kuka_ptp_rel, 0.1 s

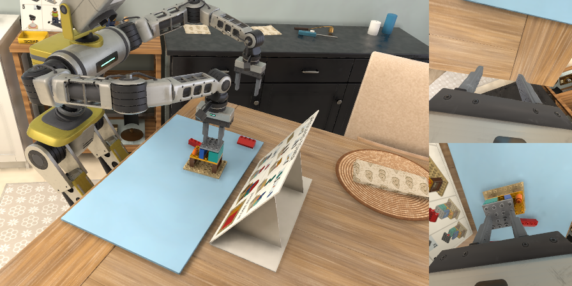R joints 102 8 -103 74 -76 82 -28, 486 3 124, 0 0 -100, -100 -4 0, 38. L joints 116 57 -123 83 -75 81 103, 487 383 132, 0 0 -100, -99 13 0, 73. Torso joints 327. Base. Camera 796 -969 835, -24 78 -58, 93 35 8

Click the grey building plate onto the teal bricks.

R: PTP_REL {A1 -0.47, A2 -0.09, A3 -0.23, A4 -0.15, A5 -0.29, A6 -0.38, A7 -0.05}
L: PTP_REL {A1 -0.08, A2 -0.10, A3 0.01, A4 -0.17, A5 0.05, A6 -0.01, A7 -0.08}
